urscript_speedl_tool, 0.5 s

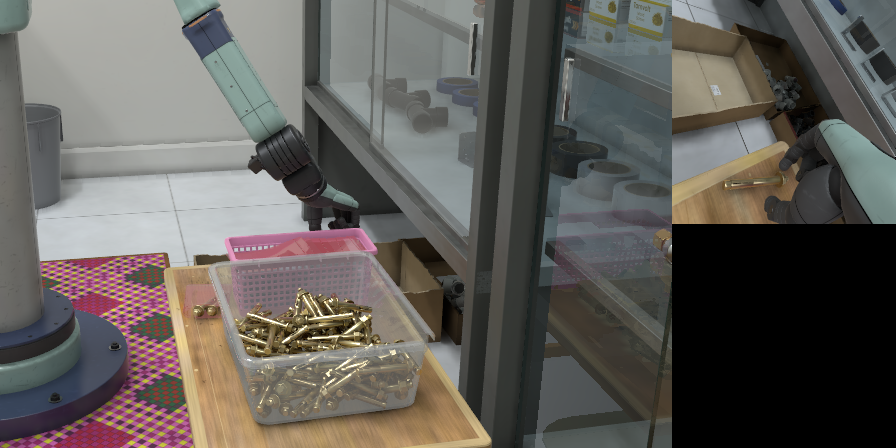R 4 672 1664, 9 99 -4, 66 -3 75, 18, tips 15 24 124, 15 70 126, 6 43 74, -10 41 66, -22 39 60. Camera 706, 1 35 94, 100 -2 0

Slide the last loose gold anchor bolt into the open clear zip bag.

speedl(in_tool([0.005, 0.001, 0.028, 0.00, 0.00, 0.00]), a=5)
rq_move(206)
set_thumb([0.000, 0.000, 0.000])
set_index([0.000, 0.000, 0.000])
set_middle([0.000, 0.000, 0.000])
set_ring([0.000, 0.000, 0.000])
set_little([0.000, 0.000, 0.000])
